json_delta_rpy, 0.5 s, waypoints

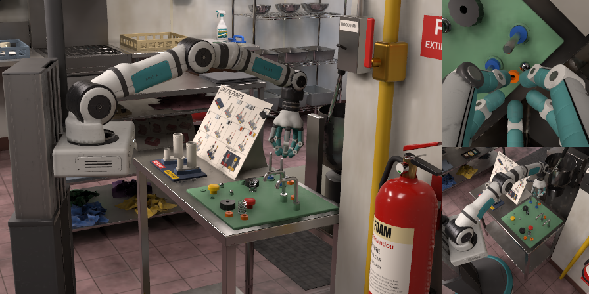R 674 325 115, -11 -10 -99, 99 11 -12, 26, tips 0 -22 146, 20 -6 146, 12 17 146, -13 17 146, -20 -6 147. Base. Camera 297 -1760 756, 7 96 -28, 100 -7 0

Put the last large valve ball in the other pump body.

{"arm": {"position": {"x": 8.0, "y": 2.1, "z": -82.2}, "rotation": {"roll": 2.7, "pitch": 2.1, "yaw": -1.5}, "thumb": {"thumb_x": 0.0, "thumb_y": -0.1, "thumb_z": 0.0}, "index": {"index_x": -0.3, "index_y": -0.2, "index_z": -0.3}, "middle": {"middle_x": -0.3, "middle_y": -0.7, "middle_z": -0.5}, "ring": {"ring_x": 0.2, "ring_y": -0.5, "ring_z": -0.5}, "little": {"little_x": -0.3, "little_y": 0.0, "little_z": 0.1}}, "base": {"forward": -0.1, "left": -0.2, "turn_left": 0.0}}
